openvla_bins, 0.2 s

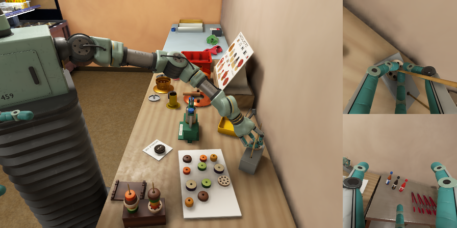R -305 58 376, 98 15 -12, -19 67 -72, 142, tips 0 -82 147, 71 41 147, -71 41 147. L 384 133 986, 64 70 30, 66 -32 -68, 10, tips 0 16 147, 12 -4 146, -10 -2 144. Base. Camera 764, -2 -82 -57

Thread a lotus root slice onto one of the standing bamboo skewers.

128 128 128 128 128 128 255 128 128 128 128 128 128 128 128 128 128 128 128 128 128 128 108 128 128 128 128 125 128 126 125 128 128 128 128
